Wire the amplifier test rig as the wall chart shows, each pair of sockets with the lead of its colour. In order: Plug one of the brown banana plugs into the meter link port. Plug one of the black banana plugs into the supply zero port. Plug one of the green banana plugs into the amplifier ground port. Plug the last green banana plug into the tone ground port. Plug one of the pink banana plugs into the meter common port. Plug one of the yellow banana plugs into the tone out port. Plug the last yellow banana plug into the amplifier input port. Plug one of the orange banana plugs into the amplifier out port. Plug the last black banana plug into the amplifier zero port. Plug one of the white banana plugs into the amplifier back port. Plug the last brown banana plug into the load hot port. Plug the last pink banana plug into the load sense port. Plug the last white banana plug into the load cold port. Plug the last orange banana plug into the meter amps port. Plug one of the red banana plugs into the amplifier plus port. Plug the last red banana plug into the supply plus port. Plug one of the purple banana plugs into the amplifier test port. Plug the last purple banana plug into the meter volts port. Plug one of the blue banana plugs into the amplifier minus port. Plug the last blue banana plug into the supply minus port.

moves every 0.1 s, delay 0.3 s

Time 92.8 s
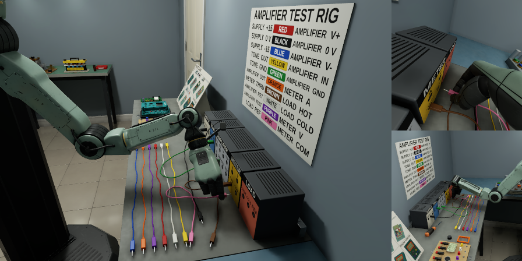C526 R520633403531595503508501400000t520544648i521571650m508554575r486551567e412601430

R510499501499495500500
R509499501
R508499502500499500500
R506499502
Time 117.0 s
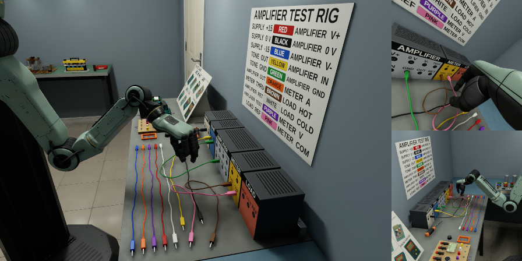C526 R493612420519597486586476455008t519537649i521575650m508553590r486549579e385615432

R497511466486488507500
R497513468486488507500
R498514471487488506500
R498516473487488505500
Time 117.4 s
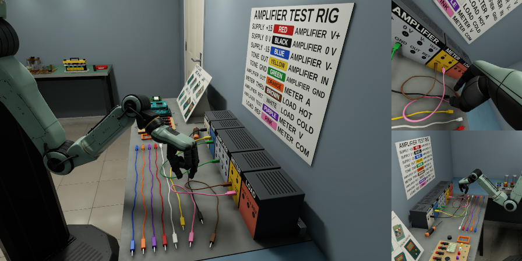C526 R491616403512595470595480476008t519537649i521575650m508553590r486549579e384616427

R497518477486488504500
R497520482486488503500
R498520487487489501500
R499517493490492500500
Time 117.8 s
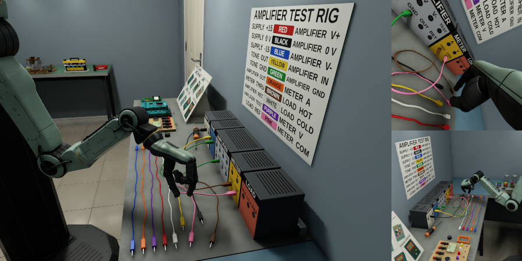C526 R491621391511589456599486495008t519537649i521575650m508553590r486549579e381617424

R499512497494495500500
R499505499
hold
hold
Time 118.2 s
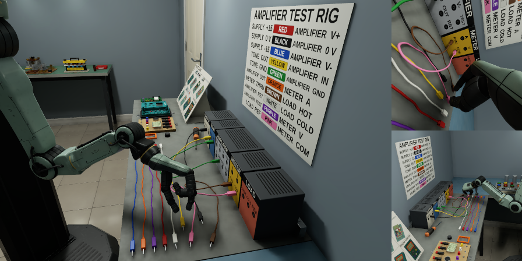C526 R490629384516580442599489513008t519537649i521575650m508553590r486549579e374619425

hold
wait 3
R501510501
R501519502499501500500
R500520502
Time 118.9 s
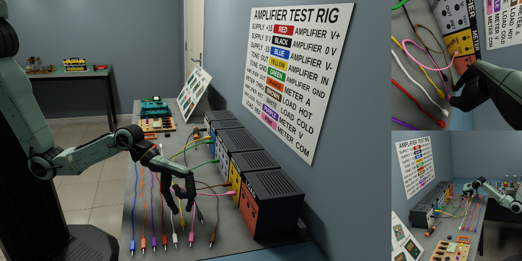C526 R490630384517579441598489515008t519537649i521575650m508553590r486549579e373619425

R500516501
R500514500
R500513500
R500507500
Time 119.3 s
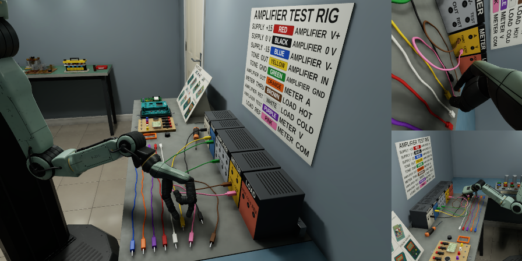C526 R490637384517578440598490514008t519537649i521575650m508553590r486549579e371619425

hold
Rt502500500
R500502499501500500500t502501500i500498500
Rt502504500i500495500
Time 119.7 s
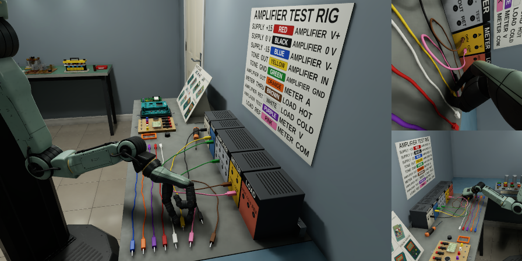C526 R490641384517578440598489514007t517538648i521575650m508553590r486549579e369619426

hold
Rt502504500i501495500
Rt502505500i500495500
R500502500i501495500
Rt502501500i500499500
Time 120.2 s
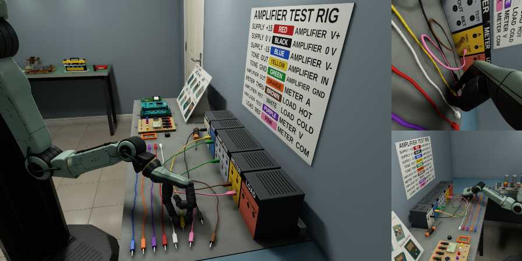C526 R490641384517578440598489514003t517539649i521571650m508553590r486549579e369619426

Rt503507498i501492497m500500498r500500499
Rt504515495i502485494m500499496r500500496
Rt505520493i504481492
Ri503483493m500500496r500500497
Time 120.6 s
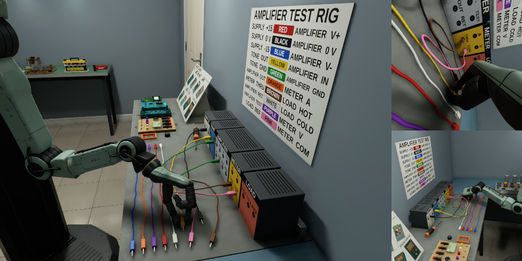C526 R490641384517578440598489514001t517540649i522569651m508553590r486549579e369620426

Ri503483493m500500496r500500497
Rm500500496r500500497
Rt505519494m500500496r500501497
Rm500500496r500501497
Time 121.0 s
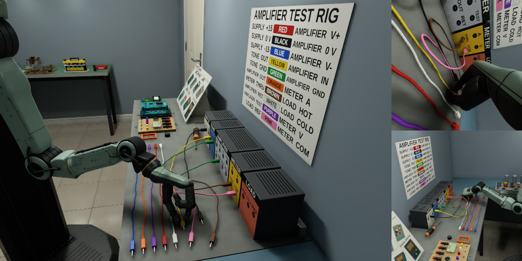C526 R490641384517578440598489514000t517542648i522566650m508552585r486549575e369620426

R499499500
R495487501500498501500m500500497r500501497
R489473502501496502500t504516495i502485495m500501497r500501497
R473473506502491503500t505515496i502487496
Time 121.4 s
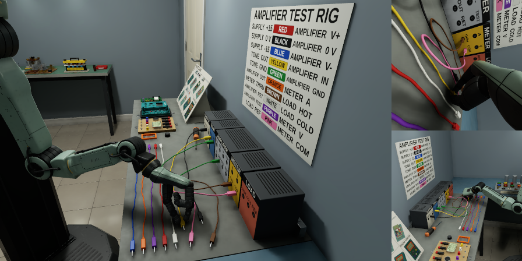C526 R490641384517578440598489514000t517542648i522566650m508552580r486550571e369620426

R458481509503485505500t505516495i503485495m500501498r500501498
R454487512503483506500t505518494i503483493
R457489515503483506500t504519494i502482493
R463490520503482505500
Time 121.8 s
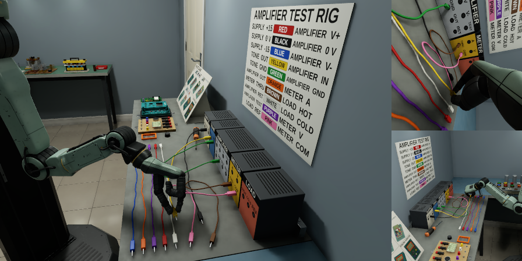C526 R482632387521580444597492524000t517542648i522567650m508553577r486551568e366620426

R470491525502482504500
R476492530502482502500
R482492534502481501500
R487493537501481501500
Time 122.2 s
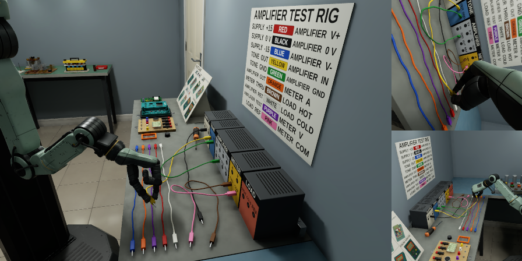C526 R466628393528583452589497546000t517542648i522567650m508554576r486552567e355621428

R491494539501481500500
R493495541502481499500
R495494542502481498500
R498494542502481498500
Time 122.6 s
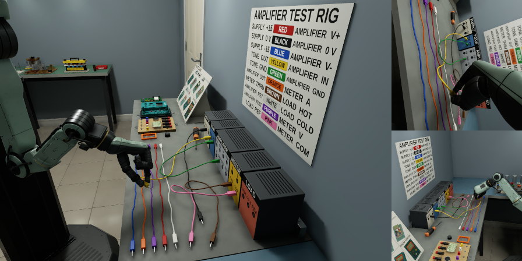C526 R457624410540584464570497572000t517542648i522567650m508554576r486552567e349621430

R502495540502481498500
R509496538502481497500
R515496537503482496500
R523497535504482496500
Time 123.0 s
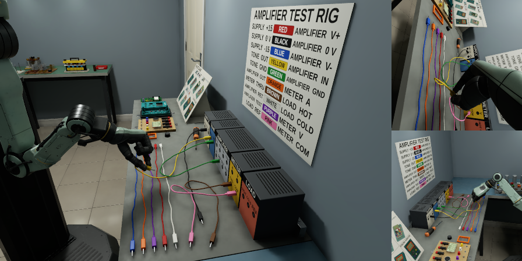C526 R456621429551583478547494588000t517542648i522567650m508554576r486552567e347621430

R531498531505482495500
R540500526506483494500
R546501522507485494500
R549501518507487494500
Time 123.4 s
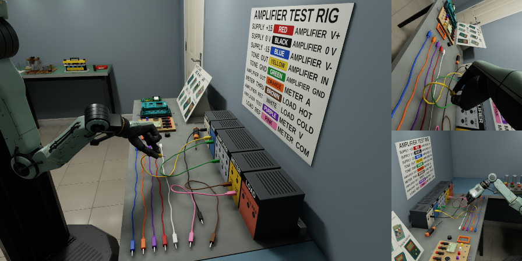C526 R464619445559580496521489597000t517542648i522567650m508554576r486552567e355621428

R549501516506488494500
R543504514505490495500
R535508511504493496500
R527513507502496497500
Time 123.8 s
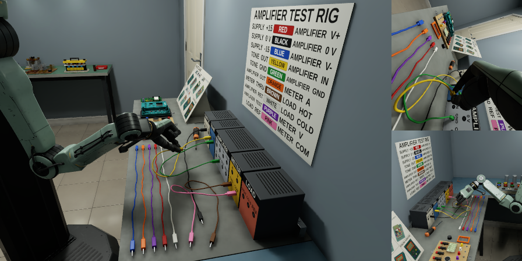C526 R484620455565574517498479598000t517542648i522567650m508554576r486552567e373619426

R522516505501498498500
R519518504
R518518504
R517518504
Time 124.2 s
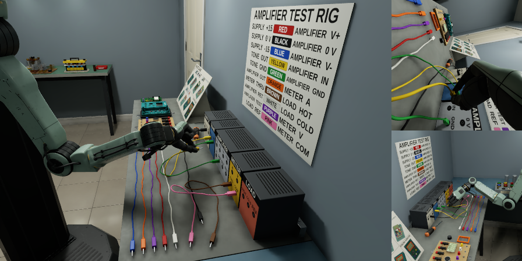C526 R497623459566570526488476596000t517542648i522567650m508554576r486552567e387615425

R515516503
R508510501
R502503500
Rt506516495i503485494
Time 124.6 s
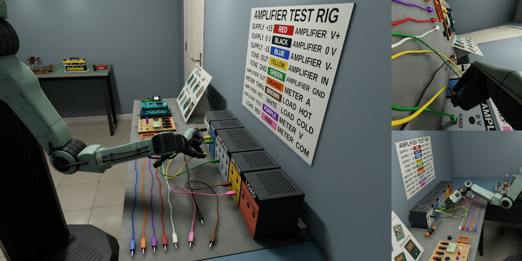C526 R507632462566570527487475596000t517542648i522567650m508554576r486552567e392613425

Rt505510497i502490496
Rt504508498i501492497
hold
hold
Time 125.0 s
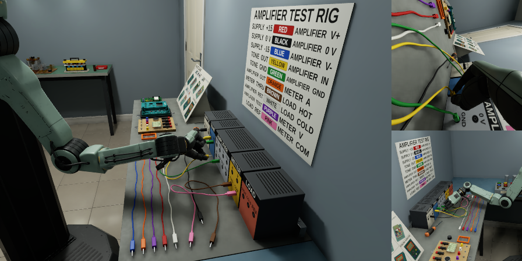C526 R508633462567570527487475596000t517542648i522567650m508554576r486552567e393612425

R505499501497498500500i501492498
R510498503495497499500
R512499503496498499500t503510497i502491497
R509500502498499500500i501492497
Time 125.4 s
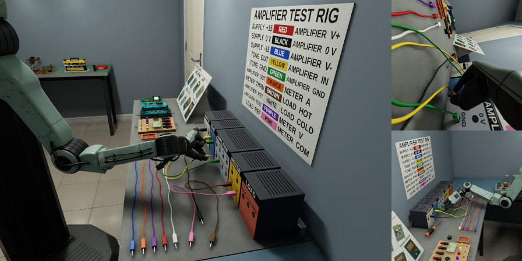C526 R508633462566570527487476596000t518541649i522567650m508554576r486552567e393612425

R507498501499499503500
R505497501499499505500
R504498501t502509498
Rt502511497i502490496
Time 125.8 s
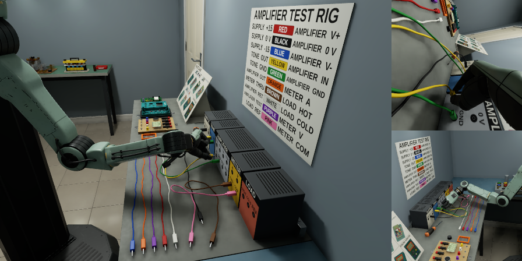C526 R512633463566571525484481597000t518541648i522567650m508554576r486552567e399610425

Rt501513497i502488496
Rt501515495i502486495
R502500500500500501500t502518494i503483494
R503500500t502519494i503481493
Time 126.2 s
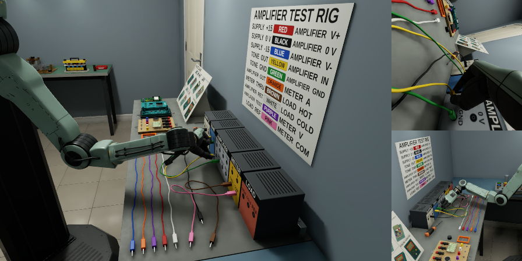C526 R513632463563574525484481597000t519541649i522567650m508554576r486552567e402608425

R504500501500500501500
hold
hold
hold
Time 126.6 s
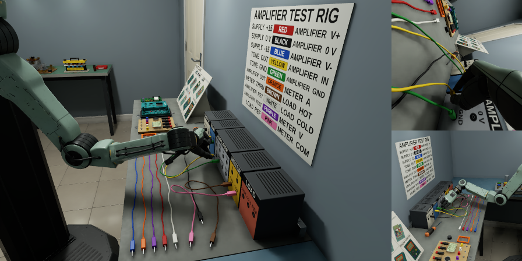C526 R514632463562575525484481597000t519542648i522567650m508554576r486552567e403607425

R502500500500500500500
hold
R503500501
R504500501500500501500
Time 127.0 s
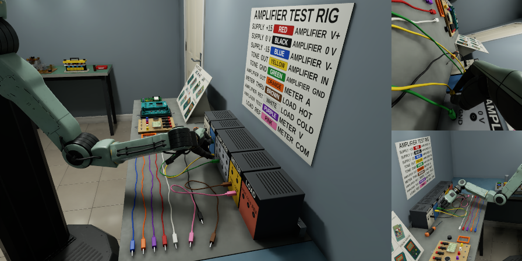C526 R514632463561575525484481597000t519542649i522567650m508554576r486552567e403607425

R504500500500500502500
R505500500499500502500
R506500500499500502500
R506501501
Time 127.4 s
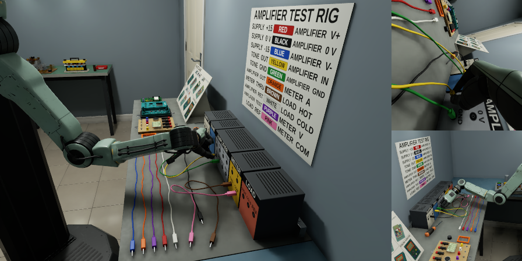C526 R515632463561576525484481597000t519542649i522567650m508554576r486552567e405606425

R505501502
R506501503t501519494
R506501502
R506501501t500515495i502487495
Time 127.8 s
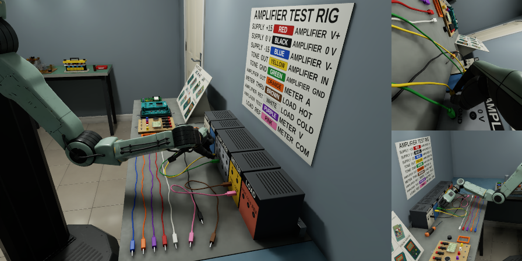C526 R515632463558578524485481597000t519542649i522567650m508554576r486552567e407605425

R505501501499501498500t500505499i501496499
R504501501497501496500t500499500i500501500
R503502501497501495500
R501502501497501495500i500501500
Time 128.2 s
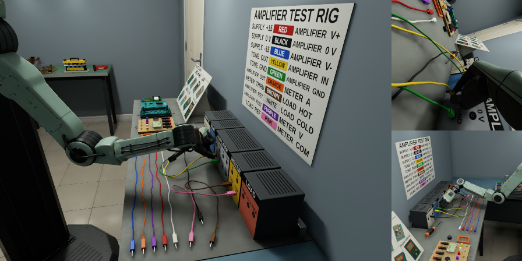C526 R516632463558578524485481597000t519541649i522566650m508554576r486552567e407605425

R498501501496501495500t500500499
R496500500496501495500t500498500i500503500
R491502499496501496500t500496499i499504499
R486503497497501496500t500501500i500498500m500499514r500497513
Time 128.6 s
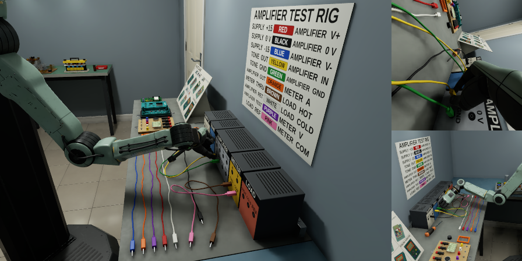C526 R517632463564574519485487598003t519539649i522568650m508554576r486552567e405606426

R484504496497501496500t500501500i500496500
R485503497496501495500t500500501i500496500
R491503498496501495500t500501500i500498499
R496502500497501496500t501509498i501493498m500500499r500500499
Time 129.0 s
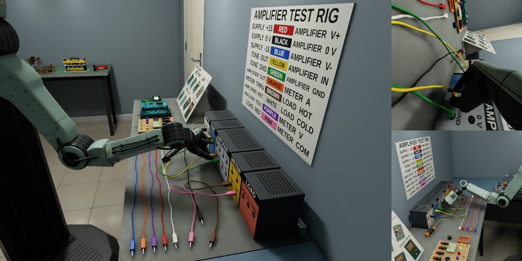C526 R513633463568571515486493599006t519537648i521571650m508553578r486550569e398610427

Rt501517495i502486495m500499496r500500496
Rt500502500i500499501m500500501r501500500
Rt499497501i499503501m500500502
Rt500504499i501496499m500500501r500500501
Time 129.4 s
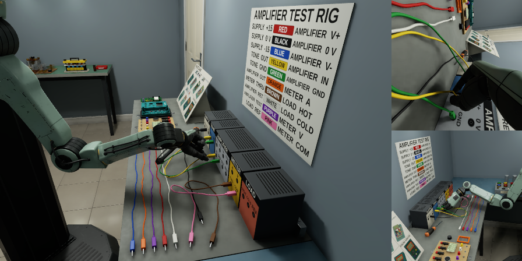C526 R509634462574567510487500599000t520543648i522565649m508553589r486549579e391613428

Rt501514496i502487495m500500496r500500497
R501500500t502522492i504478491
R503499501t503528488i505473486m500500496r500500496
R506499502m500500496r500500497
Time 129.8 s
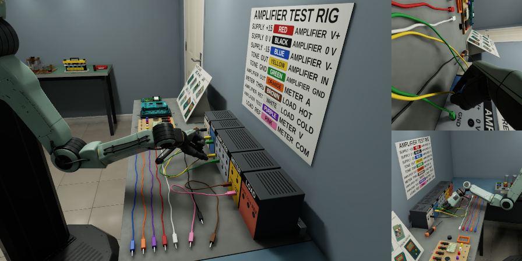C526 R509634462574567510487500599000t520544648i522564650m508552589r487549579e391613428

R508499502t502527488i505475487m500500496r500500497
R509500502m500500496r500500497
R511500501m500500496r500501497
R512501501m500500496r500501497
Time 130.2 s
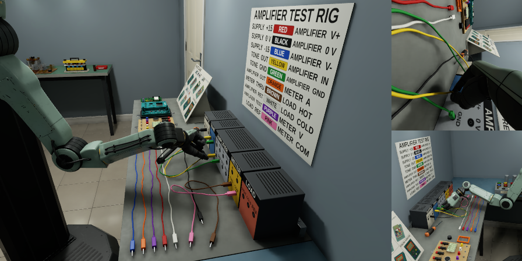C526 R510634462573567510487500599000t521547647i524560648m508552583r487549574e392613428

R511500503m500500497r500501497
R513500504m500501497r500501497
R514500503
R514500502m500501499r499502499
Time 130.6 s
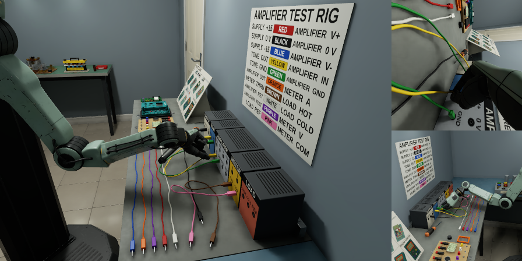C526 R511634462573568510487499599000t521547647i523560648m508552578r487550570e394612428

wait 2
R515500501t503533485i506471484
R515500500t505541479i508464477
R515500501t505542477i508463475
R515499503i508462475
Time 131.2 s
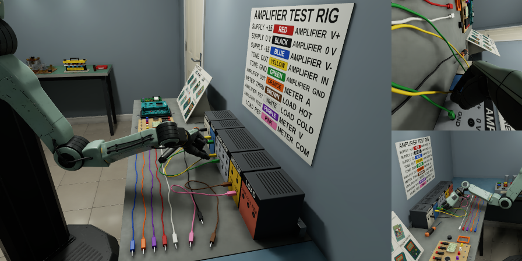C526 R511634463573568510487499599000t521546647i523559648m508554576r486552568e394612428

R514500504t505542477
R514501505
R514502504
R515502501t505543477
R515502500
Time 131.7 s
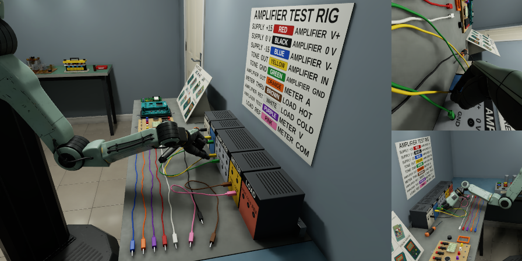C526 R511634463572568510487499599000t521547647i524559648m508554576r486552568e395612428

R515501499
R515501500i508462475
R515501502
hold
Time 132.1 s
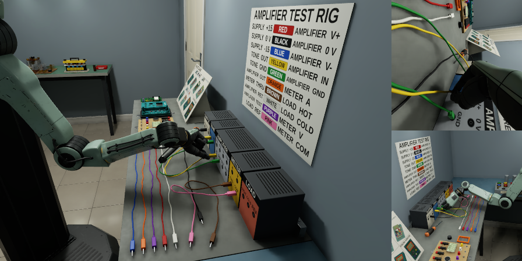C526 R511634463573568510487499599000t521546647i524558648m508554576r486552568e395612428

hold
R507501501t504539480i507466479m500500501r500499500
R501500501t501521491i502485491m500499506r501498505
R500500501t499500499i498508500m500501509r501497509
R499500500t498492501i498517502m500499511r500500508
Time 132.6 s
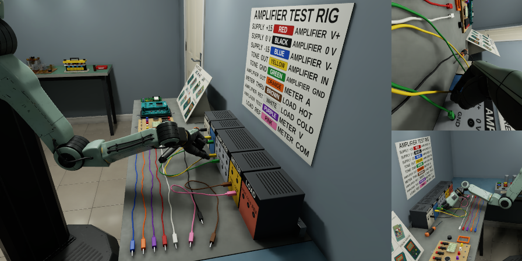C526 R511634463573568510487499599000t521546647i524558648m508554576r486552568e395612428

Rt496489502i495517502m500499508r500499507
R498497501t498490502i495514501m500499505
R493487501500504503500t500496501i498503501
R487476501500509506500t501500500
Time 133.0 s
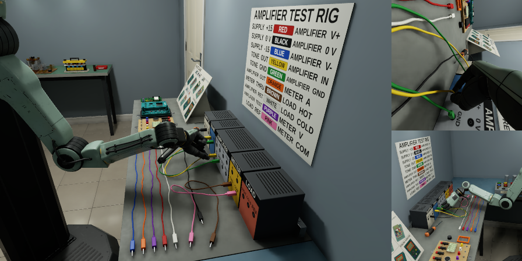C526 R511634462574567510488500599000t520542648i523570649m508553587r486550576e393613428

R482471503501513508500i500497500
R479472506502515509500
R477476508503515510500t500501500
R476481508504515510500
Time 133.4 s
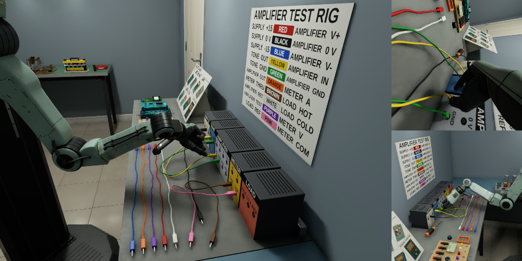C526 R507627463570571503497499600009t519536649i520577651m508552590r487549579e391613429

R476485508505515509500
R475487509505514509500
R474490510505514510500
R474493511506515509500
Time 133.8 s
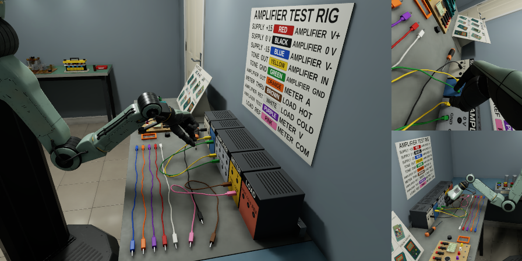C526 R496617466559581492520495598007t520537649i521575650m508552590r487549579e388615432

R473494511506515509500
R473496510506515509500
R473498510506515509500
R473499511506514509500
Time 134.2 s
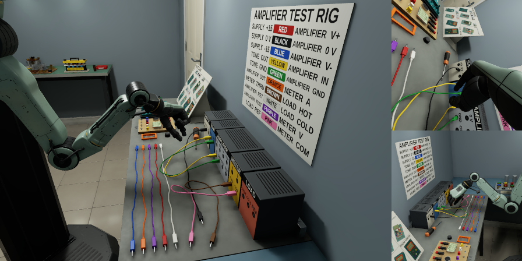C526 R483613470545589488543491590007t520538649i521575650m508552590r487549579e383616434

R473501511506514509500
R473502510506515509500
R473504510506515509500
R474506510507514509500
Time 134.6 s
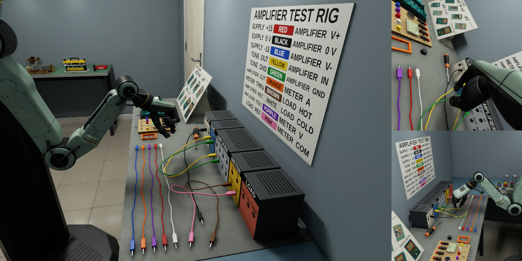C526 R471613474529595488563491577007t520538649i521575650m508552590r487549579e378617436

R475507509507514508500
R475508508507514508500
R476509508508514508500
R477511508508514508500
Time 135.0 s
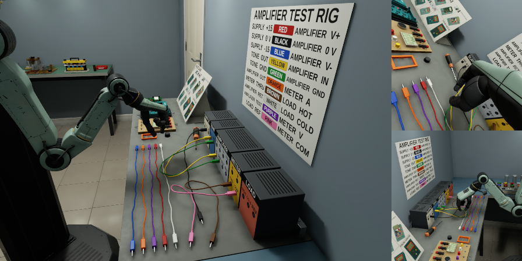C526 R458615479514599493580493560007t520538649i521575650m508552590r487549579e372619437

R478513507508514508500
R480515506508514508500
R483518505509514507500
R486519503509514505500
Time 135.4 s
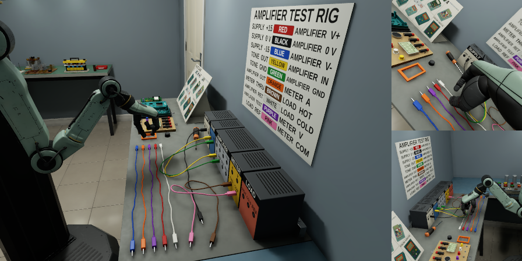C526 R447620483502600503591497541007t520538649i521575650m508552590r487549579e364620435

R490518501507512504500
R495514501505508502500
R499508500503504501500
R500503500
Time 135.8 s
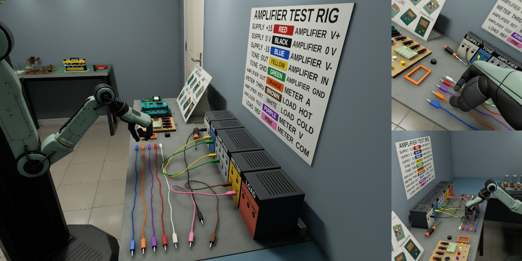C526 R440627485495599516598502520007t520538649i521575650m508552590r487549579e355621431

hold
hold
hold
hold
hold
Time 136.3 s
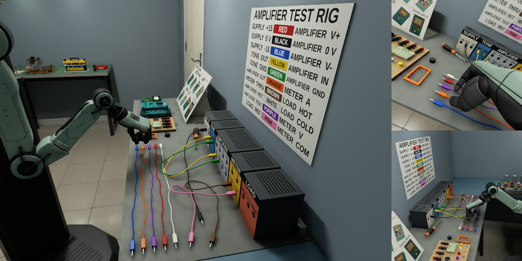C526 R439630486494598520599503515007t520538649i521575650m508552590r487549579e351621428

R500508508t500502499i500498499
R500516516500501500500t500508498i501492498m500500498r500500499
R500518516t500502500i500498500m499500500r500500501
R500517512t500507498i501493498m500500498r500500498
R500516507t501512496i502489496m500500496r500500496
R500514502t500497501i500503501m500500501r500500501
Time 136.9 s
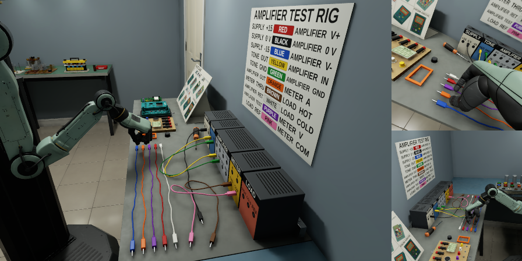C526 R439633488494598520599503515005t520539648i521574650m508552590r487549579e351621428

R500508500r500500502
Rt499493503
Rt499498502i499504501
Rt499499502
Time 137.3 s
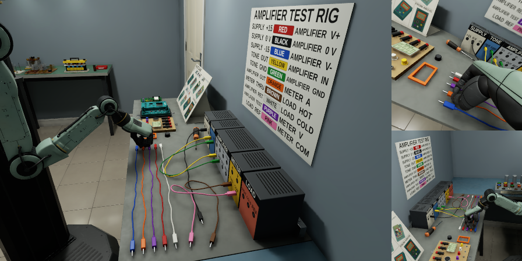C526 R439640492494598520599503514000t520547646i523565647m508552587r487548577e350621427

Rt499500501
Rt499500501
Rt499501501
hold
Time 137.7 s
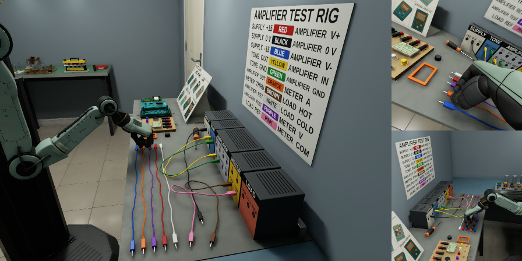C526 R439640492495598521599503514000t520547647i521573650m508552590r487549579e350621427

Rt499501501
Rt499502501
Rt500502499i501495499m500500499
Rt500509496i502487496m500500496r500500497
Rt501516493i503481494r500500496
Rt501516494m500500496
